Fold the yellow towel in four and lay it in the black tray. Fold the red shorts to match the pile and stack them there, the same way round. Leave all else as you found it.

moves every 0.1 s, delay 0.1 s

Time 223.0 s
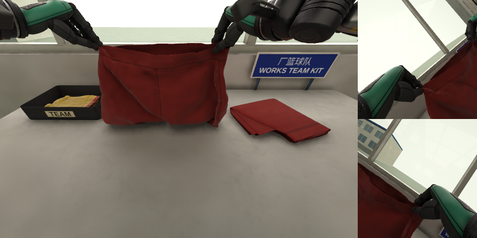C537 R527517355474575562482434573000t516543625i522555627m505551627r487547622l472549609e611517260 L443515355534571561465570438000t515459625i522447626m502453625r488453622l472451609e381548255 E500520

R500512485 L499512484498500501500
R500512485498500500500 L499511485498500501500
R501513485497500500500 L500513485
R500512486 L500512486498500501500
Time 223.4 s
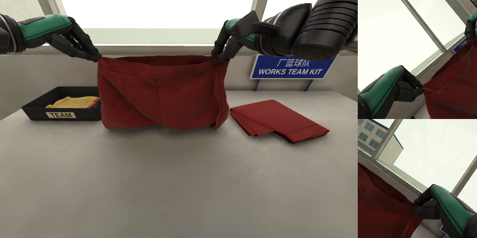C536 R526523350475576560482436574000t516543625i522555627m505551627r487547622l472549609e613519258 L443521350533573559464568436000t515458625i522447626m502453625r488453622l472451609e377547248 E500520

R500512485498500499500 L499512485498500501500
R500512485498500499500 L499511484498500501500
R500511485498500499500 L499512484
R500511485498500499500 L499512484498500501500
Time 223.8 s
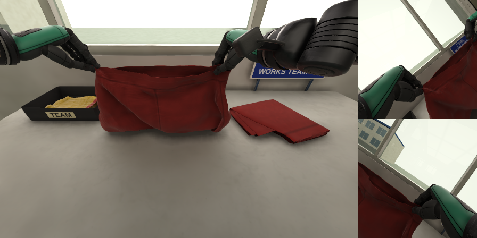C537 R526528344475578558482438576000t516543625i522555627m505551627r487547622l472549609e616521255 L443526344532575558463566434000t515458625i522447627m502453625r488453622l472451609e374544241 E500520

R501511485498500499500 L499512485
R500511485 L499511485498500501500
R500511485498500500500 L499511484
R500511485 L499511484498500501500
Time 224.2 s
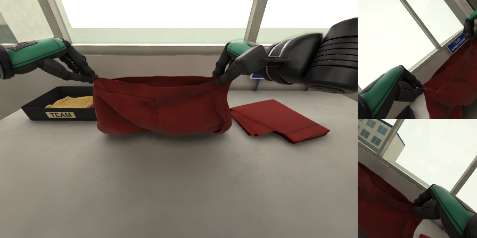C537 R526533338476579556481439577000t516543625i522555627m505551627r487547622l472549609e617523253 L443531338531577556462564433000t515458625i522447627m502453625r488453622l472451609e372539232 E500520

R501511484498500499500 L499511484
R500511484498500499500 L499511484
R500511484 L499511484499500501500
R500511485498500500500 L499511484498500501500
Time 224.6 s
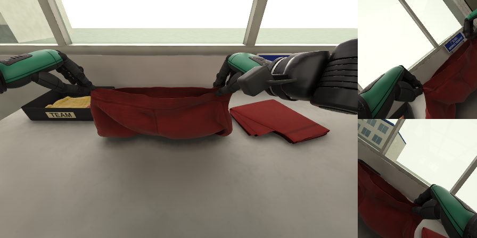C537 R526538332476581554481442579000t516543625i522555627m505551627r487547622l472549609e619525250 L443536331530578555462563432000t515458625i522447627m502453625r488453622l472451609e371530222 E500520

R500511485 L499510484
R500511485498500499500 L499510484498500500500
R500510484498500499500 L499511484
R500509485 L499510484499500501500
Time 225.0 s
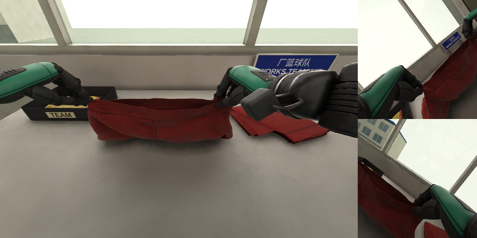C537 R526542326477582552480443580000t516543625i522555627m505551627r487547622l472549609e621527247 L443541325530579553461561431000t515458625i522447627m502453625r488453622l472451609e372522213 E500520

R500506490 L499510485499500501500
R501503496499500500500 L499508488
L500505493
L500501497499500501500
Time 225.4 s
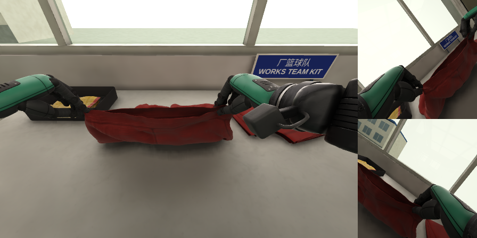C537 R526545322476583551480444581000t516543625i522555627m505551627r487547622l472549609e621528246 L442545319529580552461560430000t515458624i522447627m502453625r488453622l472451609e374517207 E500520

R500499500
hold
hold
L500500501
R500499501 L500500502 B499500500
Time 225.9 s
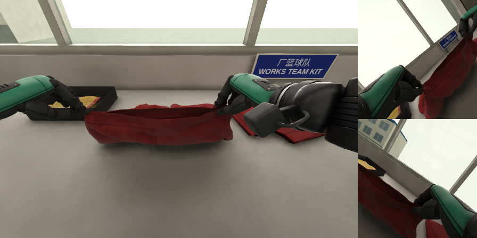C537 R526545322476583551480445581000t516543625i522555627m505551627r487547622l472549609e621528246 L443545319529581551460559430000t515458624i522447627m502453625r488453622l472451609e374516206 E500520

R501499502 L500499502 B498500500
R501500503 L500499502 B497501500
R502499504 L501499503 B496501500
R501500505 L501500505 B494501500
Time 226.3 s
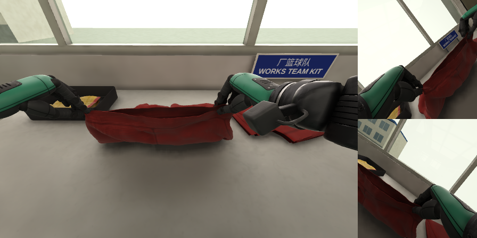C537 R526545323476583551480445581000t516543625i522555627m505551627r487547622l472549609e621527246 L443545320529581551460559430000t515458624i522447627m502453625r488453622l472451609e374517207 E500520

R501499506 L501500506 B493501500
R502499506 L501499507 B492502499
R502499508 L501499508 B492502499
R502500510 L501500509 B491502500
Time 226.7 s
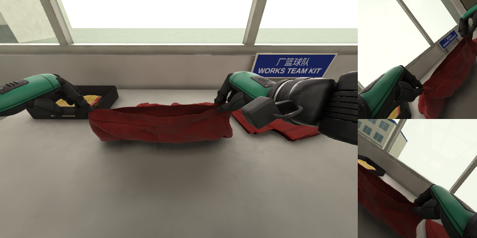C537 R526545326476583551480445581000t516543625i522555627m505551627r487547622l472549609e621528247 L443545322529581552460559430000t515458624i522447627m502453625r488453622l472451609e373520211 E500520

R502500510e499496502 L502500510 B490502500
R502499511 L502499511 B489502500
R502498511 L502498511 B488502499
R503499512 L502499512 B487503500
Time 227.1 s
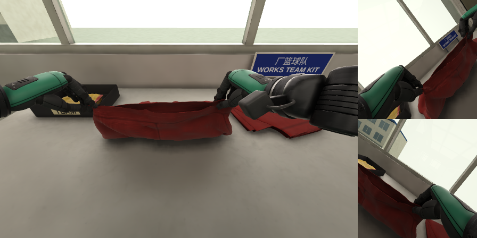C537 R527545330476583551480445581000t516543625i522555627m505551627r487547622l472549609e620527248 L444545327529581551460559430000t515458624i522447627m502453625r488453622l472451609e371525216 E500520

R503500513 L502500513 B486503499
R503499514 L502500513 B486503500
R503499514 L503500514 B485503499
R504499515 L503499515 B484503500
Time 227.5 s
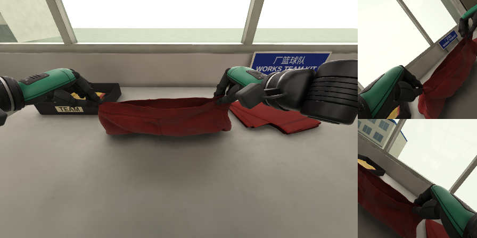C537 R528545335476583551480445581000t516543625i522555627m505551627r487547622l472549609e620527250 L445545332529581551460559430000t515458624i522447627m502453625r488453622l472451609e371532224 E500520

R503500516 L503499516 B484503499
R503499516 L503499516500499500500 B484504500
R503500517 L503499517 B483504499
R503500517 L503500517 B482504499
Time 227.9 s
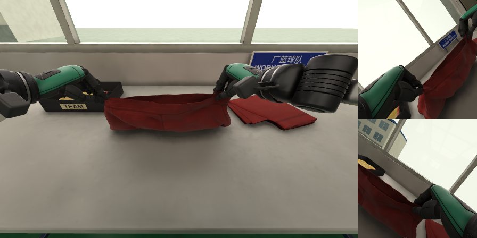C536 R529545342476583551480445581000t516543625i522555627m505551627r487547622l472549609e618527252 L446545339528581552461559429000t515458624i522447627m502453625r488453622l472451609e372542233 E500520

R503499517 L503499516 B482503499
R505499517 L504499516 B482504500
R504499518500499500500 L504500517 B482504500
R503500518 L503500518 B482504499
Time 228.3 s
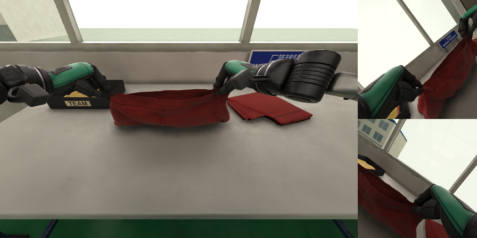C536 R531545349476583551480445581000t516543625i522555627m505551627r487547622l472549609e616526255 L448545346528581552461559429000t515458624i522447627m502453625r488453622l472451609e375549241 E500520

R502499517 L503500517 B482503499
R504500517e495497507 L504499517 B482503500
R504499517e494495507 L504499517e509505517 B482504500
R504499518 L503499518 B482504499
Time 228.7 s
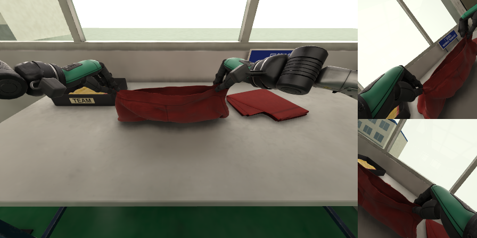C537 R532545356476583550479445581000t516543625i522555627m505551627r487547622l472549609e615526258 L449545353528581552461559429000t515458624i522447627m502453625r488453622l472451609e379553249 E500520

R503498517 L502498517 B483504499
R503500516 L503500516 B483503499
R504499517 L504499516 B483503500
R503499517 L504500516 B483503500
